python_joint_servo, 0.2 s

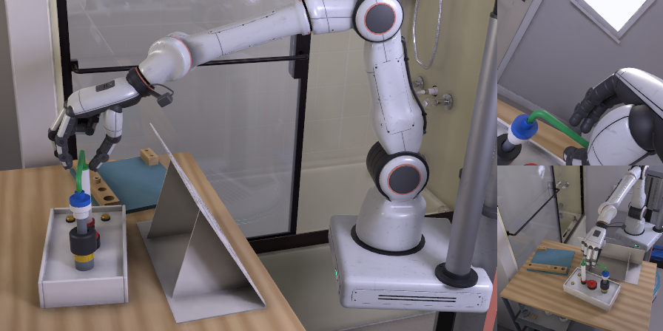R joints -5 8 100 6 23 -23, 739 96 262, 26 2 -97, 94 20 26, 32, tips 21 40 176, 33 93 178, 9 94 178, -14 58 89, -31 56 80. Torso joints 462. Base. Camera 402 1439 886, -1 -91 -42, -100 -1 4
arm.servo_j([-0.086, 0.147, 1.752, 0.108, 0.398, -0.397])
arm.gripper.move(0.032)
arm.move_thumb(0.021, 0.040, 0.176)
arm.move_index(0.033, 0.093, 0.178)
arm.move_middle(0.009, 0.094, 0.178)
arm.move_ring(-0.014, 0.058, 0.089)
arm.move_little(-0.031, 0.056, 0.080)
torso.move(0.462)
base.move(0.000, 0.000, 0.000)

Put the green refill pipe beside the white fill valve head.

arm.servo_j([-0.087, 0.139, 1.742, 0.093, 0.418, -0.392])
arm.gripper.move(0.034)
arm.move_thumb(0.021, 0.040, 0.177)
arm.move_index(0.033, 0.094, 0.178)
arm.move_middle(0.009, 0.093, 0.178)
arm.move_ring(-0.014, 0.058, 0.092)
arm.move_little(-0.030, 0.056, 0.082)
